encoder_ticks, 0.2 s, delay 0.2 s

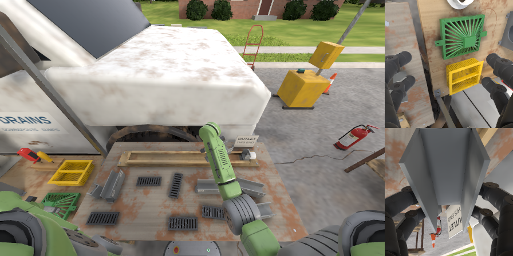R joints -16 -7 61 60 21 -128 30, 562 -162 1017, 26 -35 -90, 90 43 10, 49, tips 19 -33 146, 18 31 146, -18 32 146, -18 -33 146. L joints 71 -30 77 69 35 -108 -131, 238 638 1031, 15 42 -89, 5 90 43, 95, tips 18 56 146, 18 -56 147, -18 -56 147, -18 56 147. Torso joints 805. Base. Head 0 45. Camera 114 2 1654, 71 0 -71, 0 -100 0
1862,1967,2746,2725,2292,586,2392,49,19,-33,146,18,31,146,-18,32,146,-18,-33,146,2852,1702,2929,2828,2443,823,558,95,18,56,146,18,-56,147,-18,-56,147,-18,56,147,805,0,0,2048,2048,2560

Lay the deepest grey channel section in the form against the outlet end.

1956,2111,2664,2575,2248,626,2542,34,19,4,130,18,-22,115,-18,-22,115,-18,22,115,2853,1702,2929,2828,2443,823,558,95,18,56,146,18,-56,147,-18,-56,147,-18,56,147,805,0,0,2048,2049,2560
